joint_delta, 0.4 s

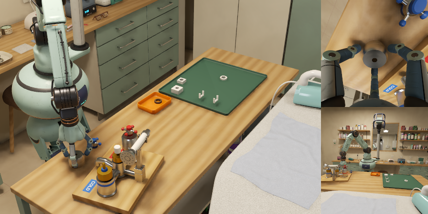R joints 35 40 112 6 25 -52, 371 -271 32, 0 0 -100, 98 20 0, 66, tips 0 -41 147, 35 20 147, -35 21 146. Torso joints 317. Base. Camera 1333 -1040 996, -51 67 -54, 81 59 -2

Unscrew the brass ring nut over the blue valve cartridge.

R501453489494562517492t500504500i497498500m503498500 B500500500
